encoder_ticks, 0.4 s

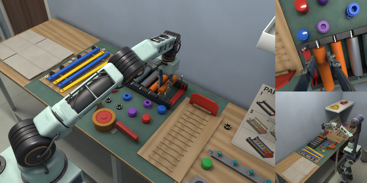R joints 17 65 32 51 -30 71 8, 698 -52 88, 0 0 -100, 0 100 0, 34. Torso joints 370. Base. Camera -99 -469 924, 57 42 -70, 61 -79 2
2247,2785,2413,2623,1702,2858,2142,34,370,0,0,2048

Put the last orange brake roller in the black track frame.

2237,2807,2405,2607,1698,2854,2142,25,370,0,0,2048
